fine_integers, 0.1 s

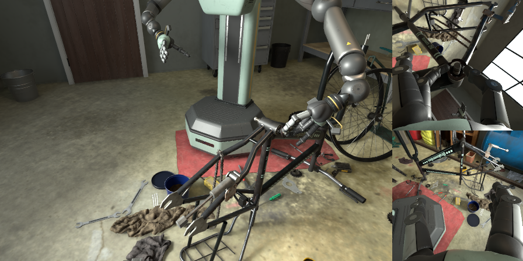R 344 -121 666, 26 84 -47, 97 -22 13, 126, tips 0 -75 145, 23 74 147, 0 74 147, -23 74 147. L 572 540 551, 46 -65 -61, 67 -20 71, 27, tips 0 20 145, 23 -88 140, 0 -24 147, -23 -88 140. Camera 1340 685 1002, -70 -49 -53, -56 83 -2
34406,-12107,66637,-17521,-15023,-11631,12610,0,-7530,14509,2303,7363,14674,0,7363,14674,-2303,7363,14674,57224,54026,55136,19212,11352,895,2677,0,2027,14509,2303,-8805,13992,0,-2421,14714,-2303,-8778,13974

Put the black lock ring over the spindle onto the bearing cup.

34397,-12103,66639,-17506,-15018,-11623,12610,0,-7528,14510,2303,7360,14675,0,7360,14675,-2303,7361,14675,57055,53892,55220,19220,11250,837,1186,0,1516,14335,2303,-8733,14011,0,-1515,14432,-2303,-8737,14002
